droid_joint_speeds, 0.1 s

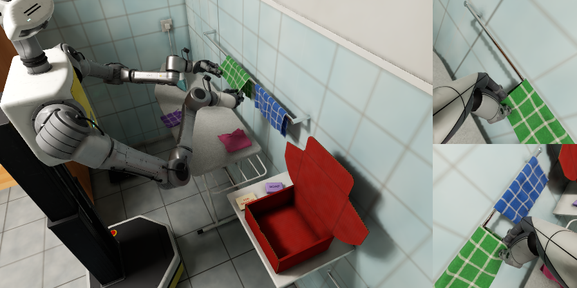R joints 38 7 -48 89 -24 -65 154, 751 87 281, 69 68 -26, 63 -73 -26, 0, tips 18 48 132, 24 60 135, 6 58 134, -11 56 131. L joints 23 48 -33 107 4 -42 147, 749 282 286, 66 -71 -26, -65 -71 26, 0, tips 18 -47 133, 25 -61 135, 7 -59 134, -11 -56 132. Torso joints 898. Base. Camera 283 -881 999, 24 67 -70, 92 -39 -6

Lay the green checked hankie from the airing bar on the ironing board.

[-0.08, -0.04, 0.07, 0.63, 0.44, -0.73, -0.36, 1.00, 0.000, 0.000, 0.000, 0.000, 0.000, 0.000, 0.000, 0.000, 0.000, 0.000, 0.000, 0.000, 0.02, 0.39, -0.06, 0.58, 0.57, -0.56, 0.12, 1.00, 0.000, 0.000, 0.000, 0.000, 0.000, 0.000, 0.000, 0.000, 0.000, 0.000, 0.000, 0.000, 0.011, 0.000, 0.000, 0.00]
